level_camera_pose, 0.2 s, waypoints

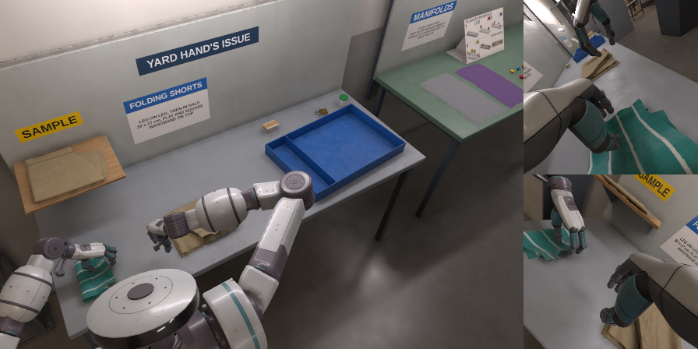R -375 1385 896, -1 100 1, -73 -1 68, 49, tips 21 23 153, 30 93 155, 6 93 155. L -625 1474 846, 7 100 5, -84 9 -53, 51, tips 21 -23 153, 30 -94 154, 6 -94 154. Base. Camera 2328, 2 73 68, 100 -2 0
R406846474499600501427499568049t500500500i500500500m500500500 L344869461507600505416509447051t500500500i500500500m500500500 B500500500

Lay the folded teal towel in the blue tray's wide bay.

L343868461502600502415503448045t500497500i500502500m500504500
